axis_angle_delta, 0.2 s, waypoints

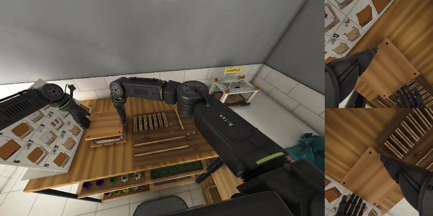R 554 194 957, 3 86 -51, -1 -51 -86, 25, tips 46 87 63, 22 120 81, 4 129 86, -15 122 81, -34 104 70. L 553 266 956, -2 -86 -51, -1 -51 86, 25, tips 47 -87 63, 22 -121 81, 4 -129 86, -15 -122 82, -34 -103 72. Base. Head -10 46. Camera 135 -11 1395, 69 -12 -72, -17 -99 0

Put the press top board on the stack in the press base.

right position: -0.1 0.4 -0.3; rotation: 0.99 -0.02 -0.10 1.4; gripper: 2.1; thumb: 0.1 0.0 0.0; index: -0.1 -0.5 0.6; middle: 0.0 -0.1 0.1; ring: 0.0 -0.9 0.9; little: 0.0 0.0 0.0
left position: -0.1 -0.6 -0.2; rotation: -1.00 0.05 -0.01 1.4; gripper: 1.0; thumb: 0.0 0.0 0.0; index: -0.1 0.9 0.9; middle: 0.0 0.1 0.1; ring: 0.0 0.6 0.7
base: 0.0 0.0 0.0
